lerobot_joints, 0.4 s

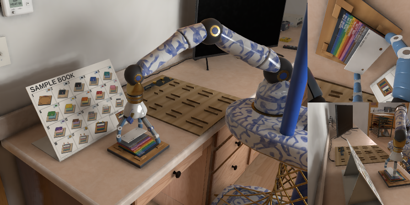R joints -43 55 21 68 -20 61 65, 407 476 826, 0 0 -100, 100 1 0, 142, tips 0 -112 126, 61 31 149, -62 31 149. Torso joints 479. Base. Camera -312 1235 1492, 57 -69 -45, -77 -64 1
{"j1.pos": -42.5, "j2.pos": 54.9, "j3.pos": 21.2, "j4.pos": 67.7, "j5.pos": -19.9, "j6.pos": 60.7, "j7.pos": 64.5, "grip.pos": 100, "thumb_x.pos": 0.0, "thumb_y.pos": -111.7, "thumb_z.pos": 126.2, "index_x.pos": 60.7, "index_y.pos": 30.7, "index_z.pos": 149.3, "middle_x.pos": -61.8, "middle_y.pos": 30.5, "middle_z.pos": 148.8, "t1.pos": 479.0, "forward.pos": 0.0, "left.pos": 0.0, "turn_left.pos": 0.0}

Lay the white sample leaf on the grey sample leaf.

{"j1.pos": -42.5, "j2.pos": 55.2, "j3.pos": 21.1, "j4.pos": 68.0, "j5.pos": -20.0, "j6.pos": 60.0, "j7.pos": 64.5, "grip.pos": 95, "thumb_x.pos": 0.0, "thumb_y.pos": -111.6, "thumb_z.pos": 126.6, "index_x.pos": 42.4, "index_y.pos": 28.7, "index_z.pos": 151.3, "middle_x.pos": -45.5, "middle_y.pos": 27.7, "middle_z.pos": 150.8, "t1.pos": 479.0, "forward.pos": 0.0, "left.pos": 0.0, "turn_left.pos": 0.0}
